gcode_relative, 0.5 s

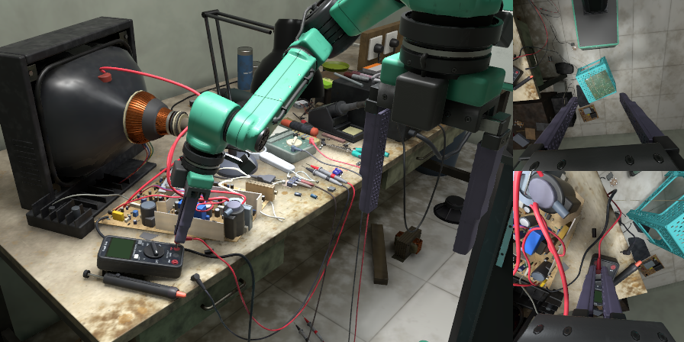R 334 -467 68, 22 -19 -96, 57 82 -3, 10. L 415 -21 345, 0 0 -100, 0 100 0, 80. Camera 782 129 588, -65 -60 -47, -68 73 1

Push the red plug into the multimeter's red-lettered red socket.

T1 G91 G1 X-1.4 Y-1.4 Z-2.3 A-0.1 B0.5 C1.0 S0.0
